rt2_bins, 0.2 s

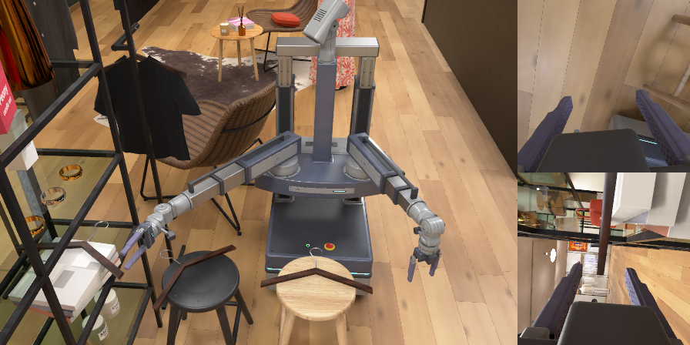R 756 -637 689, 97 -25 0, 0 0 -100, 53. L 532 365 451, 0 0 -100, 37 -93 0, 80. Camera 1780 -72 1765, -81 -10 -57, -10 99 -3

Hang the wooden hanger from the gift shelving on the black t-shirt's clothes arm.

0 139 125 129 128 127 128 99 128 128 128 128 128 128 0
